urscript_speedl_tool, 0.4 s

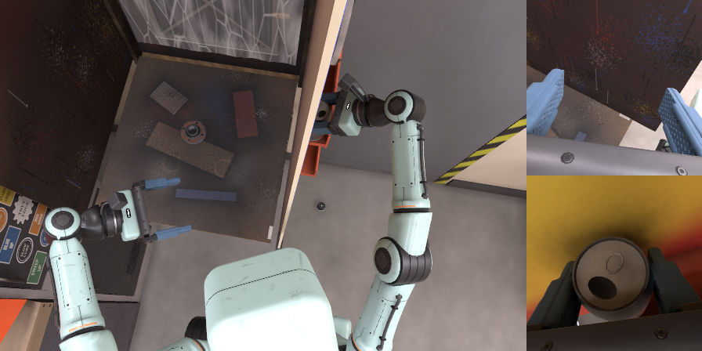R 117 898 428, -73 64 25, 32 0 95, 64. L -181 865 202, 88 39 28, 26 11 -96, 94. Camera 1260, 0 96 30, 100 0 0

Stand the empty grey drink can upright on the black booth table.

speedl(in_tool([0.008, -0.138, -0.058, 0.00, 0.00, 0.00]), a=5) # right
rq_move(90) # right
speedl(in_tool([0.001, 0.007, 0.002, -0.01, -0.01, 0.00]), a=5) # left
rq_move(0) # left
